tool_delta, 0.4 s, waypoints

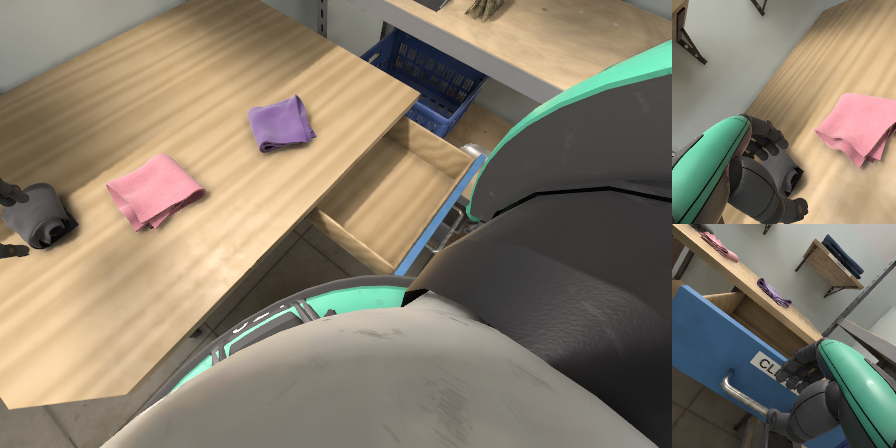R 345 527 200, -39 87 31, -69 -50 53, 32, tips 15 23 124, 21 71 126, 4 70 125, -13 71 122, -27 73 109. L -421 341 136, -5 99 14, 35 15 -93, 62, tips 15 -9 125, 21 -86 126, 4 -86 126, -13 -86 122, -28 -88 109. Base. Head -30 62. Camera 1295, 5 92 39, 100 -5 0

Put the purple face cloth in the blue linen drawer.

R487549461500508486505t501497500i500503500m500503500r500503500l500503500 L500500500500500500501t500499500i500500500m500500500r500500500l500500500 B500500500 E501499
